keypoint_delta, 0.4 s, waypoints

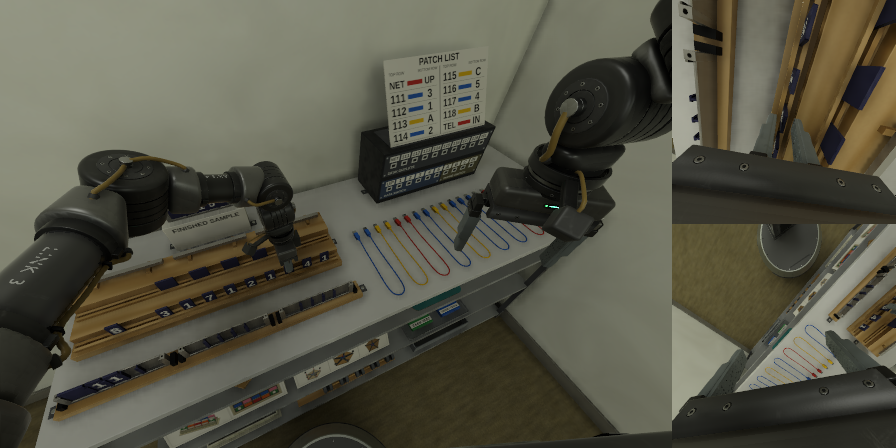R 244 305 236, 0 100 0, -97 0 24, 110. L -140 632 435, 0 100 0, -40 0 92, 22. Camera 710, 0 73 68, 100 0 0

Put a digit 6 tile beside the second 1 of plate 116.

R500500500 L501501500508500479490500520
